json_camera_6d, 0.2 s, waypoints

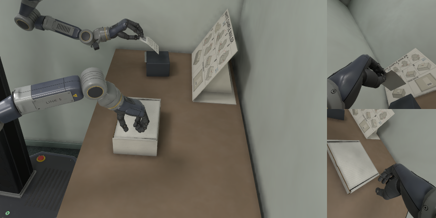R -105 56 1101, -5 78 62, 89 -25 38, 20, tips 15 29 125, 21 64 125, 4 64 126, -12 65 122, -27 67 109. L -104 -328 1517, 90 31 31, -44 72 54, 0, tips 15 -40 124, 22 -50 125, 4 -52 125, -13 -47 121, -28 -49 109. Base. Camera 895, 4 -78 -62
{"right": {"position": [-0.105, 0.056, 1.101], "rotation": [-0.459, -0.567, 0.684, 0.888, -0.253, 0.385], "gripper": 0.020, "thumb": [0.015, 0.029, 0.125], "index": [0.021, 0.064, 0.125], "middle": [0.004, 0.064, 0.126], "ring": [-0.012, 0.065, 0.122], "little": [-0.027, 0.067, 0.109]}, "left": {"position": [-0.104, -0.328, 1.517], "rotation": [0.056, 0.622, -0.781, -0.441, 0.717, 0.540], "gripper": 0.000, "thumb": [0.015, -0.040, 0.124], "index": [0.022, -0.050, 0.125], "middle": [0.004, -0.052, 0.125], "ring": [-0.013, -0.047, 0.121], "little": [-0.028, -0.049, 0.109]}, "base": [0.000, 0.000, 0.000]}

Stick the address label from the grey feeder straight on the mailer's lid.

{"right": {"position": [-0.105, 0.057, 1.100], "rotation": [-0.458, -0.568, 0.683, 0.888, -0.254, 0.384], "gripper": 0.020, "thumb": [0.015, 0.029, 0.125], "index": [0.021, 0.064, 0.125], "middle": [0.004, 0.064, 0.126], "ring": [-0.012, 0.065, 0.122], "little": [-0.027, 0.067, 0.109]}, "left": {"position": [-0.106, -0.297, 1.478], "rotation": [0.047, 0.622, -0.781, -0.437, 0.716, 0.544], "gripper": 0.000, "thumb": [0.016, -0.050, 0.120], "index": [0.021, -0.043, 0.122], "middle": [0.004, -0.048, 0.123], "ring": [-0.013, -0.047, 0.121], "little": [-0.028, -0.049, 0.109]}, "base": [0.000, 0.000, 0.000]}
